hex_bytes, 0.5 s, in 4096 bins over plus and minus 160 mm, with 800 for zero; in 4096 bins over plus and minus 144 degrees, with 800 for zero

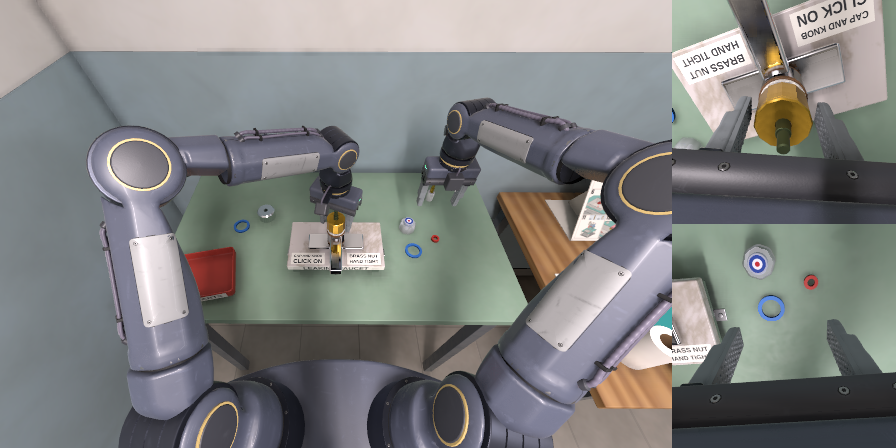R 254 511 473, 0 100 0, 100 0 0, 76. L -1 550 433, 0 100 0, -92 0 40, 57. Base. Head 0 52. Camera 693, 0 79 61, 100 0 0

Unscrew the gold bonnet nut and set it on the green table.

8008008008008008004E58028007FA7FF80183BD7E800800800800800
